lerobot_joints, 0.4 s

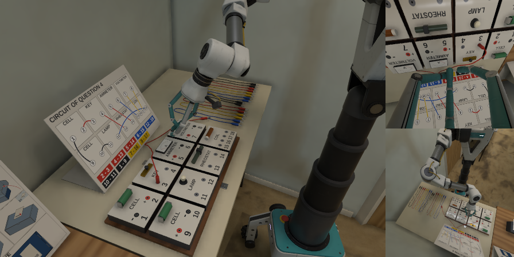R joints 81 20 -113 107 45 -72 63, 593 42 167, 45 1 -89, 69 64 35, 20, tips 0 -2 197, 23 13 199, 18 -10 178. Torso joints 517. Base. Camera 444 753 711, 9 -79 -60, -99 -12 0
{"j1.pos": 81.3, "j2.pos": 19.6, "j3.pos": -112.8, "j4.pos": 107.5, "j5.pos": 45.0, "j6.pos": -71.5, "j7.pos": 62.9, "grip.pos": 11, "thumb_x.pos": 0.0, "thumb_y.pos": -1.7, "thumb_z.pos": 197.4, "index_x.pos": 23.3, "index_y.pos": 13.0, "index_z.pos": 199.1, "middle_x.pos": 17.9, "middle_y.pos": -10.4, "middle_z.pos": 178.3, "t1.pos": 517.4, "forward.pos": 0.0, "left.pos": 0.0, "turn_left.pos": 0.0}

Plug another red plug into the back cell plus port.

{"j1.pos": 86.7, "j2.pos": 28.1, "j3.pos": -109.3, "j4.pos": 101.7, "j5.pos": 75.8, "j6.pos": -70.8, "j7.pos": 33.2, "grip.pos": 11, "thumb_x.pos": 0.0, "thumb_y.pos": -2.5, "thumb_z.pos": 197.4, "index_x.pos": 22.9, "index_y.pos": 13.1, "index_z.pos": 198.8, "middle_x.pos": 17.9, "middle_y.pos": -10.4, "middle_z.pos": 178.4, "t1.pos": 518.4, "forward.pos": 0.0, "left.pos": 0.0, "turn_left.pos": 0.0}
